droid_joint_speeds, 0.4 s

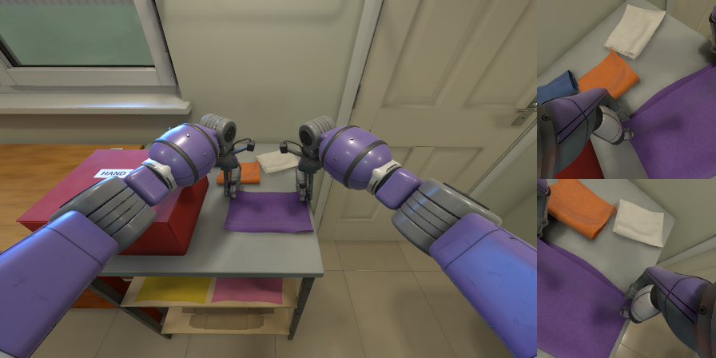R joints 89 15 -61 54 54 -87 34, 595 -104 877, -50 1 -87, 87 -3 -50, 0, tips 15 41 124, 21 55 126, 4 52 125, -12 52 122. L joints 89 12 -56 47 51 -86 26, 608 108 878, -50 1 -87, -87 3 50, 0, tips 15 -41 124, 21 -54 126, 4 -53 125, -12 -53 121. Torso joints 452. Base. Head 0 42. Camera 161 0 1344, 74 0 -67, 0 -100 0

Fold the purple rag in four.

[-0.01, 0.01, 0.00, 0.04, -0.03, 0.03, 0.02, 0.74, -0.001, -0.035, 0.000, 0.000, 0.033, 0.000, 0.000, 0.032, -0.001, 0.000, 0.029, 0.000, -0.02, 0.03, 0.00, 0.08, -0.03, 0.03, 0.04, 0.73, 0.000, 0.033, 0.000, 0.000, -0.032, -0.001, 0.000, -0.032, 0.000, 0.000, -0.031, 0.000, 0.000, 0.000, 0.000, 0.000, 0.00, 0.00]
